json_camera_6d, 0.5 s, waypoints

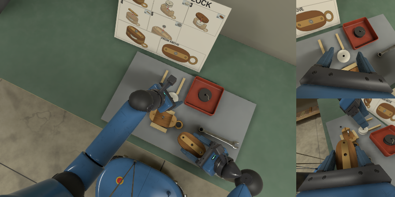R 153 164 817, -62 -36 70, 65 -73 20, 62. L 96 -14 885, 53 -11 84, 51 83 -22, 72. Base. Camera 950, 1 -25 -97
{"right": {"position": [0.153, 0.164, 0.817], "rotation": [-0.444, -0.578, -0.685, 0.651, -0.733, 0.197], "gripper": 0.062}, "left": {"position": [0.096, -0.014, 0.885], "rotation": [0.675, -0.547, -0.495, 0.515, 0.830, -0.215], "gripper": 0.072}, "base": [0.000, 0.000, 0.000]}

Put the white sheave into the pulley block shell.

{"right": {"position": [0.154, 0.164, 0.817], "rotation": [-0.443, -0.578, -0.685, 0.651, -0.733, 0.197], "gripper": 0.052}, "left": {"position": [0.102, -0.004, 0.944], "rotation": [0.681, -0.549, -0.485, 0.518, 0.829, -0.212], "gripper": 0.072}, "base": [0.000, 0.000, 0.000]}
